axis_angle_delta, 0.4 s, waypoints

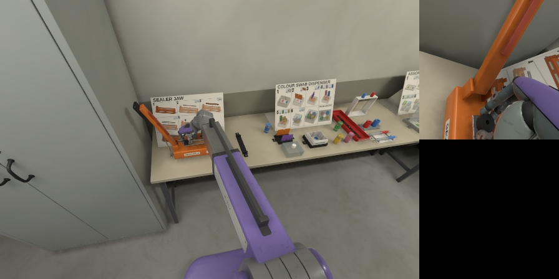R 739 166 105, 0 0 -100, 55 84 0, 19, tips 13 29 122, 25 62 123, 6 64 123, -8 28 65, -17 31 56. Base. Head -10 47. Camera 35 158 867, 67 -12 -73, -17 -98 0

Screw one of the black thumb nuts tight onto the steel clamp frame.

position: 0.0 0.0 0.0; rotation: -0.03 -0.04 1.00 2.4; gripper: 0.4; thumb: 1.2 3.2 -1.4; index: -0.4 -1.7 -0.6; middle: -0.1 -1.5 -0.7; ring: 0.0 0.0 -0.2; little: 0.0 0.0 0.1
base: 0.0 0.0 0.0
